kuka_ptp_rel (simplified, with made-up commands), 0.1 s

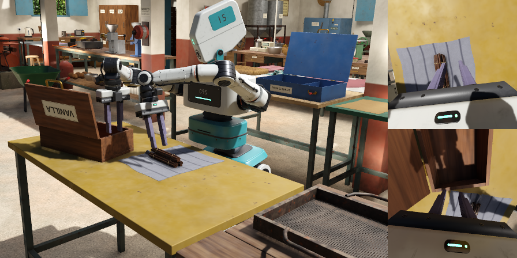R joints 103 7 -80 46 92 -107 -45, 585 -92 928, 0 0 -100, -100 10 0, 40. L joints 119 7 -115 70 -68 97 139, 522 110 897, 3 32 -95, 100 -10 0, 40. Torso joints 203. Base. Camera 1539 1243 1379, -70 -66 -27, -69 73 2

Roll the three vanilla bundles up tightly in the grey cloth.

R: PTP_REL {A1 -0.29, A2 -3.97, A3 -0.01, A4 -4.46, A5 -0.78, A6 0.73, A7 -0.63}
L: PTP_REL {A1 -1.58, A2 1.74, A3 0.92, A4 -4.11, A5 0.36, A6 -1.07, A7 -4.59}
